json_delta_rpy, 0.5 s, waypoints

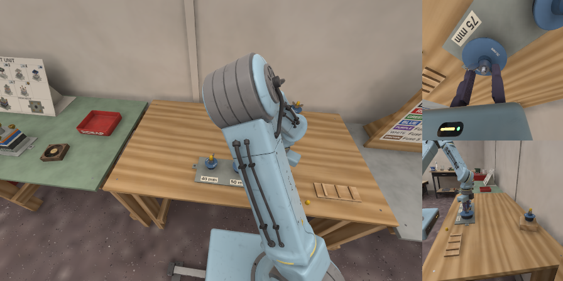R 427 7 83, 0 1 -100, 48 88 1, 32. Base. Camera 17 194 653, 65 8 -76, 12 -99 0

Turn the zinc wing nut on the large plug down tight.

{"arm": {"position": {"x": 7.2, "y": -9.2, "z": 4.0}, "rotation": {"roll": -0.6, "pitch": 0.3, "yaw": -40.7}, "grip": 0.44}, "base": {"forward": 0.0, "left": -0.5, "turn_left": 0.0}}
